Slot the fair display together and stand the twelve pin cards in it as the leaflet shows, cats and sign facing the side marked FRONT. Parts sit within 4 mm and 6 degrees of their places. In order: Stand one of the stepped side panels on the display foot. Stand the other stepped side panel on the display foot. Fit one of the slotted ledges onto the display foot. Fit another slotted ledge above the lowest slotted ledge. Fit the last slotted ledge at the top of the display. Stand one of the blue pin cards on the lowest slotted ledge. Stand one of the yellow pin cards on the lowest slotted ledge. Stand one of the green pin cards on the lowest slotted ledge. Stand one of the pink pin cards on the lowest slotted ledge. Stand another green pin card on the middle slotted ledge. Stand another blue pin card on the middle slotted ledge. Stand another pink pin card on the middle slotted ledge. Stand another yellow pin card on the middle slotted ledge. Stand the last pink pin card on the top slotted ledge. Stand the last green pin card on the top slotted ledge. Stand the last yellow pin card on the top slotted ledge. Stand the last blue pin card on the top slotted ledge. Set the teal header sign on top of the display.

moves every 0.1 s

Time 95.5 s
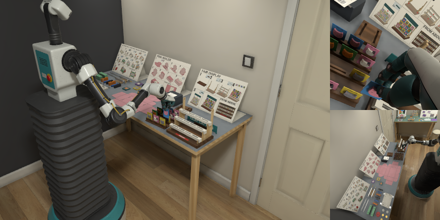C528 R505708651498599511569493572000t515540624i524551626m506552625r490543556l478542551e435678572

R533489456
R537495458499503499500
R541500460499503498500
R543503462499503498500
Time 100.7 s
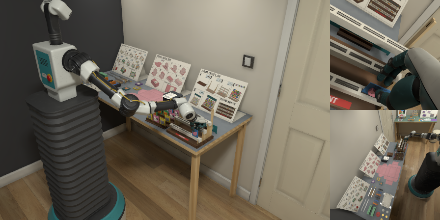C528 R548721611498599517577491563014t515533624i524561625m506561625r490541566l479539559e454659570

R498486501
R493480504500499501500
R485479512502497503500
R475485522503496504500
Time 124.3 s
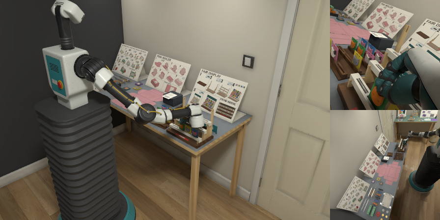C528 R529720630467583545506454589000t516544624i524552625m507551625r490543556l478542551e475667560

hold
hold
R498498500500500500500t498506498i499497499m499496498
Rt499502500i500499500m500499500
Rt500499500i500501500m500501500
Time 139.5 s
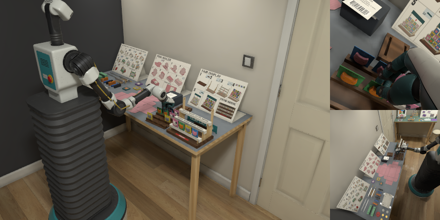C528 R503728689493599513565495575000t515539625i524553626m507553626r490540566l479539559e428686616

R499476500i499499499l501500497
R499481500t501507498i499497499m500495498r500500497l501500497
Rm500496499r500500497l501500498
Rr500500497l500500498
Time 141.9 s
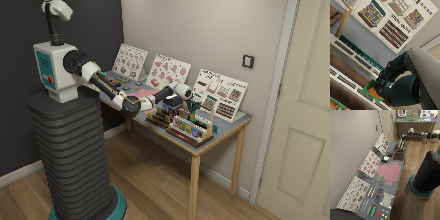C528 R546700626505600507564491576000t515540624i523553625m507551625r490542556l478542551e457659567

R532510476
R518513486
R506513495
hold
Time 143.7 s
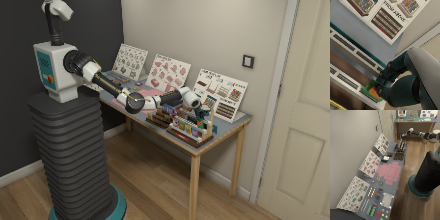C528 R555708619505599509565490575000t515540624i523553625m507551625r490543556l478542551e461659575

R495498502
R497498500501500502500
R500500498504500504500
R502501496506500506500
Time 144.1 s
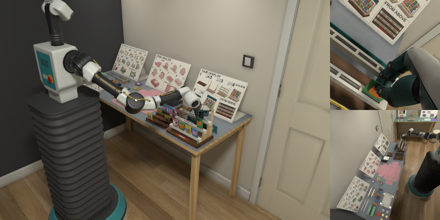C528 R555709620503599511566490575000t515540624i523553625m507551625r490543556l478542551e461658576

R502503496505500505500
R501504497504500504500
R501504498
R500502498502500501500
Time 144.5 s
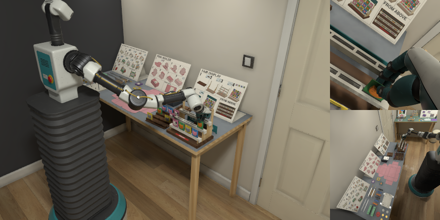C528 R556711618497599517566489574000t515540624i523553625m507551625r490543556l478542551e464655580

hold
hold
hold
hold
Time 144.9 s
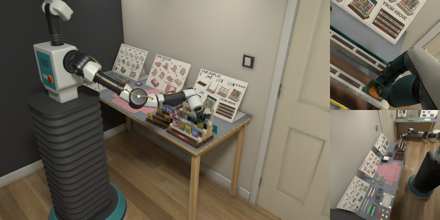C528 R556711618497598518566489574000t515540624i523553625m507551625r490543556l478542551e464655581

hold
Rt500507498i500497499
R497497500t500502499i500499499m500499499
Rt500499500i500501500m500501500
R498497500t500497500i500503500m500503500
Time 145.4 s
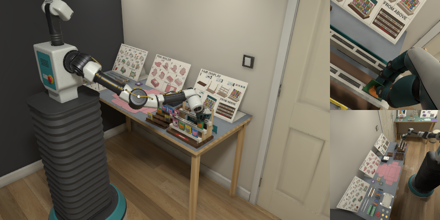C528 R556711618497598517566489574000t515539624i524554625m507552625r490543556l478542551e464655580

Rt500495500i500505500m500505500
Rt500493500i500507500m500509500r500498504l501498503
Rt500496500r500499503l500499503
Rm499504500r500498507l500499504
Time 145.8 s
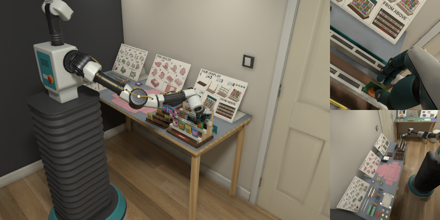C528 R556711618497598518566489574013t515533624i524561625m507561625r490542559l478541554e464655580

Rr500500504l500499502
R496497500r500500504l501498504
Rr500500502
R496497500r500500502l501499503
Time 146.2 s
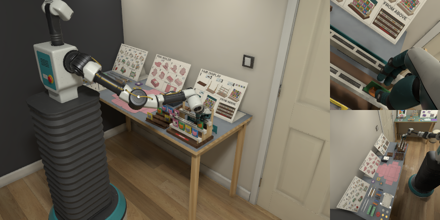C528 R556711618497598517566489574014t515533624i524561625m506561625r490541564l479539558e464655580

R497497500500500500500r500500502
hold
Rr500499501l500500501
R498492500
R498483500
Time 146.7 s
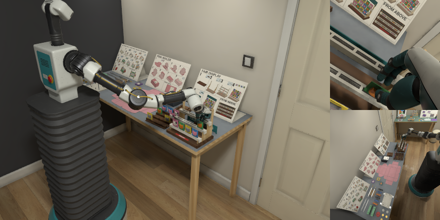C528 R556710618497598518566489574014t515533624i524561625m506561625r490540566l479539559e464655579

R494475504
R485471510499500500500
R472479520499500501500
R460494529
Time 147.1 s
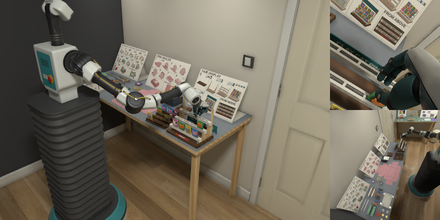C528 R550701623496599516566490574014t515533624i524561625m506561625r490540566l478539560e461656571

R452508536500499501500
R450513538
R450513539
R451513539500500501500
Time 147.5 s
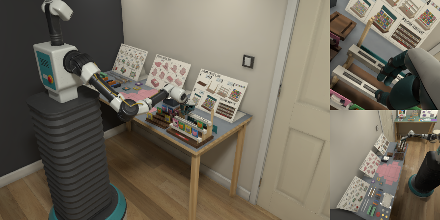C528 R531707638496599516566491575014t515533624i524561625m506561625r490540566l478539560e453664565

R452513540499500501500
R454513541
R459513545
R466513549499499501500
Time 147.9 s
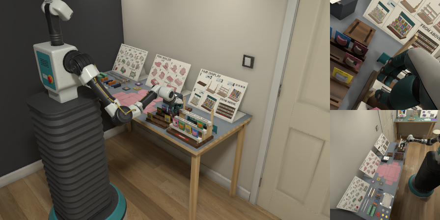C528 R514712654495599515566492575014t515533624i524561625m506561625r490540566l478539560e443677574

R475513555
R485511559
R493511561499500501500
R500509562
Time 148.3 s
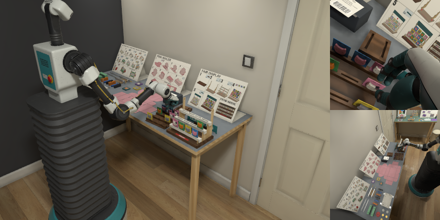C528 R509717676493599514566494575014t515533624i524561625m506561625r490540566l478539560e435685600

R503508560
R505507558499500500500
R504509546
R502513528
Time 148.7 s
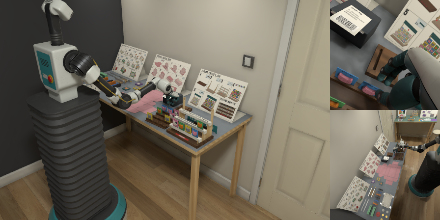C528 R511721697492599512565496576014t515533624i524561625m506561625r490540566l478539560e435678623

R500513511
hold
hold
hold
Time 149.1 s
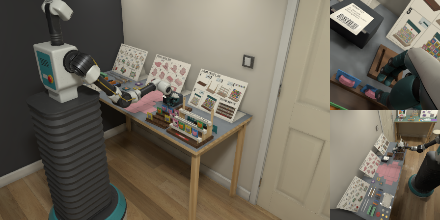C528 R512724698493599513566495575014t515533624i524561625m506561625r490540566l478539560e435677626

R499499500
hold
R499499500
R499503500
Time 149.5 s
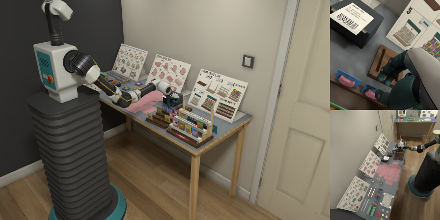C528 R512725698493599513566495575014t515533624i524561625m506561625r490540566l478539560e435677626

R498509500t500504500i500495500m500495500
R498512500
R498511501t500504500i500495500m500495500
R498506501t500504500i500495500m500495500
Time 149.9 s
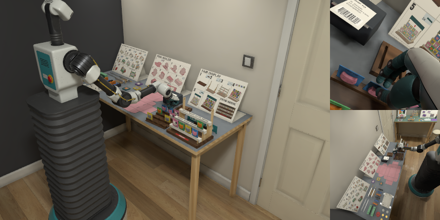C528 R511729699493599513566495575004t515537624i524556626m506556625r490540566l478539560e435677627

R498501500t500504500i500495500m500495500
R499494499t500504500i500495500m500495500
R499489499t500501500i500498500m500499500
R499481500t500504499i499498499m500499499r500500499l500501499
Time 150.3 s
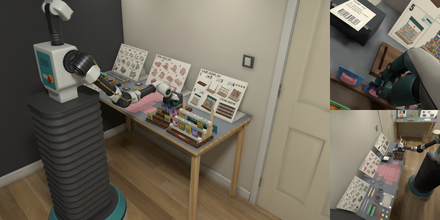C528 R511727699493599513566495575000t515538625i524552626m506553626r490540566l478539559e435677627

R499477500t501507497i499497498m500498498r500500497l501500497
R499481500t501508497m500496498l501500497
Ri499496499r500500497l501501497
Rr500500497l501500498
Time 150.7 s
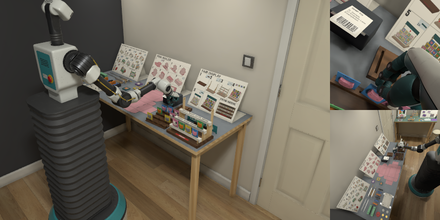C528 R511722699493599513566495575000t516542623i523551625m506551625r490540562l479540556e435677626

Rt500504499r500500497l500500498
Rr500501497l500501498
hold
Rl500501499
R500498500r500501499
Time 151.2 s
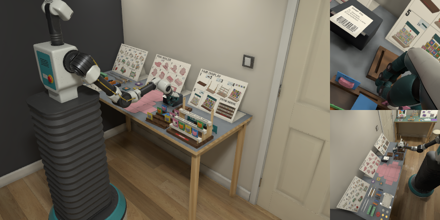C528 R511722699493599513566495575000t515541624i523551625m506551625r490541559l479541553e435677626

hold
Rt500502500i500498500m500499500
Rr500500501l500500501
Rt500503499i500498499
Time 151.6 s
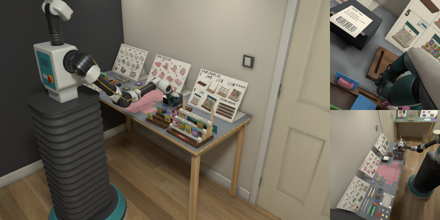C528 R512722699493599513566495575000t515541624i524551626m507551625r490541559l478541553e436677627

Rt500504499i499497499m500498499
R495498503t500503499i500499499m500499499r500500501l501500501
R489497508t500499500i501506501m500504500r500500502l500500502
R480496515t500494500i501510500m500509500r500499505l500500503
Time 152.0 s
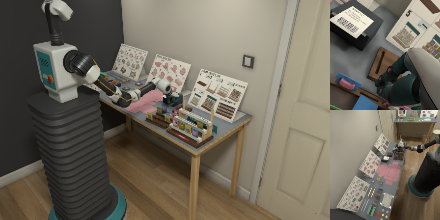C528 R510722700493599513566495575000t515540624i523549625m507551625r490541561l479541555e435677627

R471495522t500492500i501512501m500510501r500499505
R472499522i501512500r500499503
R479506516i500505499r500500502l500500501
R490509507i499501499
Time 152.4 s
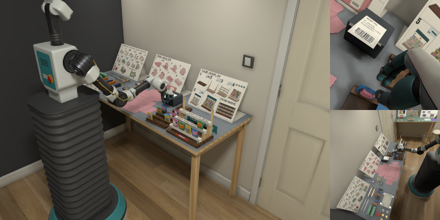C528 R501723707493599513566495575014t515533624i524562626m507561626r490540565l478541557e428679632

R496506502
Rl500499501
hold
hold
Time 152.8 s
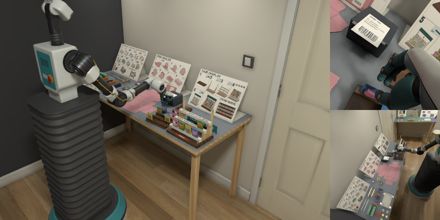C528 R501725708493599513566495575014t515532624i523561625m507561626r490540566l478540559e427679632

R498503501l501500501
R498509501t500505500i500496500m500494500l501499501
R497513501
R497511501t500505500i500496500m500494499
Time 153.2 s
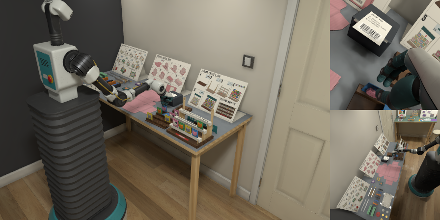C528 R500728708493599513566495575007t515536624i523558625m507557626r490540566l479539560e427678632

R498506500t500505500i500496500m500494499
R499502500t500504500i500496500
Rt500505500i500496500
Rt500499500i500495500m499500500
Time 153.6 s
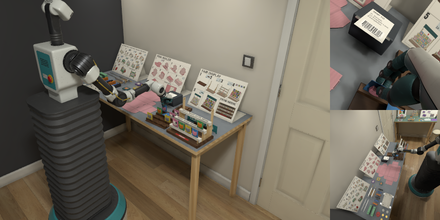C528 R500730709493599513566495575000t515539625i523554625m507553625r490540566l479539560e427678633

Rt500504499i500500499m499498499r500500499
Rt501508497i499499499m499496498r500500497l500500498
Rl501500497
Ri500498499m500495498r500500497
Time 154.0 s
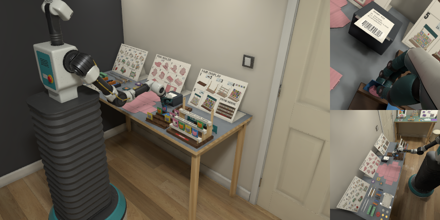C528 R500730709493599513566495575000t515541624i523554625m506553625r490540564l479539558e427678633

Rr500500497l501500497
R498496500r500500497
R498494500t500507498r500500497l500500498
R498491500
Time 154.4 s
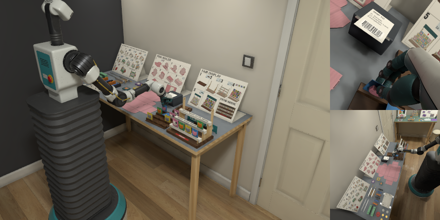C528 R500729708493599513566495575000t515540624i524553625m507552625r491540561l479539555e427679633

R499490500
R499488500r499501499l500501499
R499487500
R499485500
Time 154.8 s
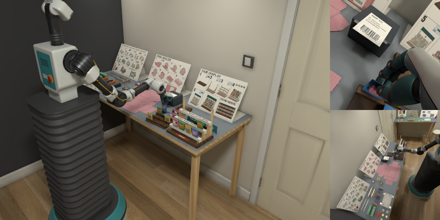C528 R500726709493599513566495575000t515540624i524554625m507552625r490541559l479540554e427679632

R499486500r500501499l500501499
R499490500
hold
hold
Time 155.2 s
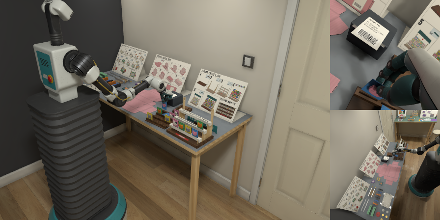C528 R500722708493599513566495575000t515540624i524554625m507552625r490542558l478541553e427678633

hold
R500494492t500510497i499496499m499495498r500501499
R503488483r500501498l500501499
R508481468499500499500m499494497
R511476458498500498500l500501499
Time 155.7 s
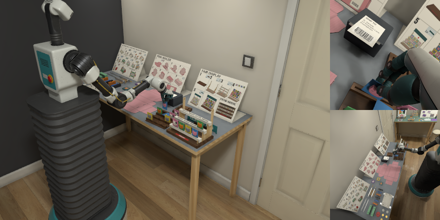C528 R502719703493599513566495575000t515541625i524554625m506552626r490542557l478541552e428680628

R513473450498500498500
R513471449498500498500
R514470447498500498500
R514471448498500498500
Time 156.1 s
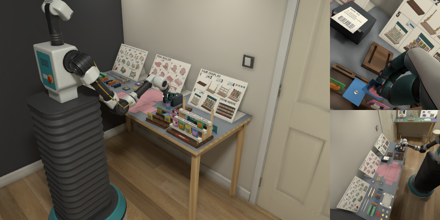C528 R507709683497599510566495575000t515541625i524553625m506552625r490542557l478542552e433684612

R518474447498500498500
R521477447498500498500
R526482448498500498500
R530486449498501498500
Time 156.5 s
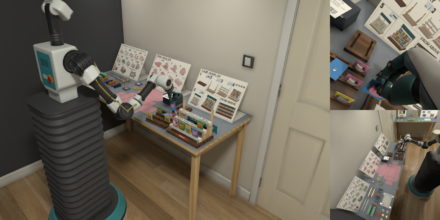C528 R516701663500600508566495575000t515541625i524553625m506552625r490542557l478542552e443680592

R534491451
R537496454498501498500
R540500456498500498500
R542503457498500498500
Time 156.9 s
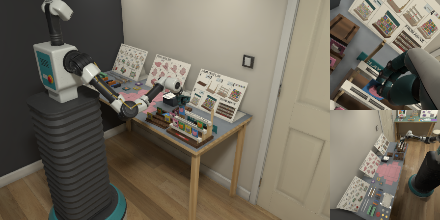C528 R530699644502600505566495575000t515541625i524553625m506552625r490542557l478542552e452670576

R541505459498500498500
R536507463498501497500
R524511476
R511514488
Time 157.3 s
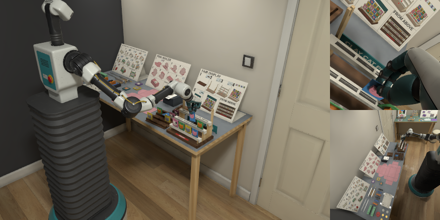C528 R544703630504600503567495575000t515541625i524553625m506552625r490542557l478542552e456663573

R502511496
hold
hold
hold
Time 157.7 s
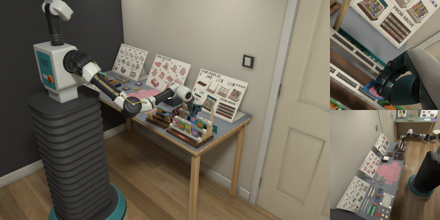C528 R545706629505600503567495574000t515541625i524553625m506552625r490542557l478542552e456664574

R499499501501499501500
R500500501502498502500
R499501501
R499502500
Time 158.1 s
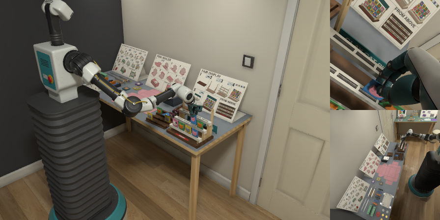C528 R546707629503600505565495575000t515541625i524553625m506552625r490542557l478542552e457663575

R498503500
R498503500
R497501501
R497499502t500510496i498495498r500501499l500500499
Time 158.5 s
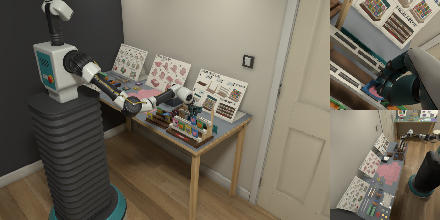C528 R545708630503600505565495576000t515541625i524553625m506552625r490542557l478542551e456664575

R496498503
R497498502500500501500
R499499499503500503500
R502500497505500505500
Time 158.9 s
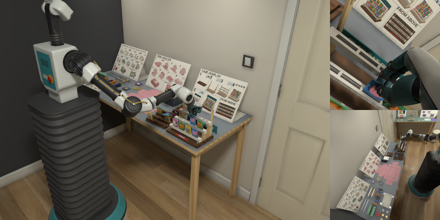C528 R545709630500600507565495575000t514540624i523553625m506552625r490543556l478542551e457664575

R503502495506500505500
R502504496505500504500
R501504497504500503500
R500503498
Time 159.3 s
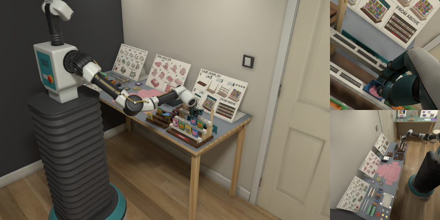C528 R546711629495599513566494575000t514540624i523553625m506552625r490543556l478542551e458662576

R500501499501500501500
hold
hold
hold
R498498500t500505499i500498500m500497499
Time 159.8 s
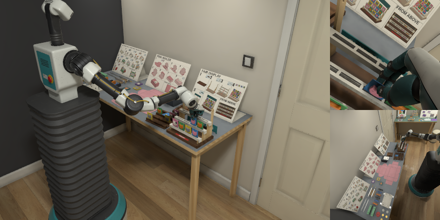C528 R546711629494599514566494575000t514540624i523553625m506552625r490543556l478542551e459662577

R498497500t500499500i500499500m500499500
Rt500498500i500502500m500502500
Rt500496500i500504500m500504500
Rt500494500i500508500m500509500r500499502l500499501
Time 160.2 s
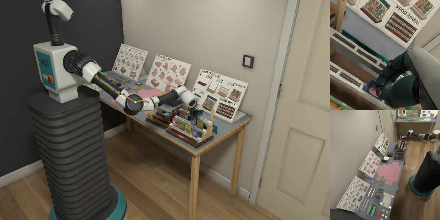C528 R546711628494599513566494575004t514537625i523556625m506555625r490543556l478542551e459662576

Ri500506500r500496504l501497503
Ri501503500r500499505l500499504
R498495501r500499503l501499503
R496489502t501500500r500501504l501500506
